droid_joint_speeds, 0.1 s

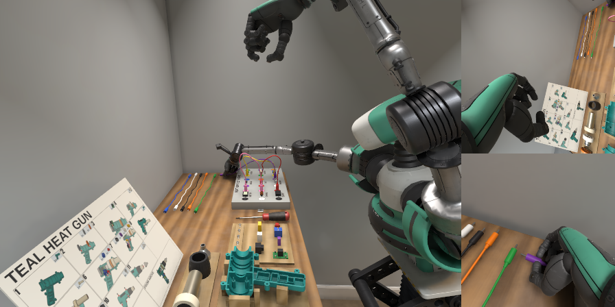R joints 102 48 -100 29 64 -56 95, 675 -669 4, 43 -2 -90, -7 -100 -1, 1, tips 18 34 107, 19 56 108, 6 43 69, -10 40 61, -21 39 55. L joints 161 19 -81 44 102 -100 -14, 481 133 560, 34 20 -92, -72 68 -12, 13, tips 17 -27 107, 17 -66 107, 6 -44 75, -10 -40 66, -21 -39 59. Torso joints 175. Base. Camera 496 760 536, 9 -96 -27, -100 -8 -5

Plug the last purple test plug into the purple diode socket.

[0.12, -0.02, 0.05, -0.04, -0.03, -0.12, -0.11, 1.00, -0.001, -0.011, 0.004, 0.000, 0.000, 0.000, 0.000, 0.000, -0.010, 0.000, 0.000, 0.000, 0.000, 0.000, 0.000, -0.01, -0.01, 0.00, -0.02, 0.00, 0.01, -0.01, 0.87, 0.000, 0.000, 0.000, 0.000, 0.000, 0.000, 0.000, 0.000, 0.000, 0.000, 0.000, 0.000, 0.000, 0.000, 0.000, 0.000, 0.000, -0.001, -0.01]
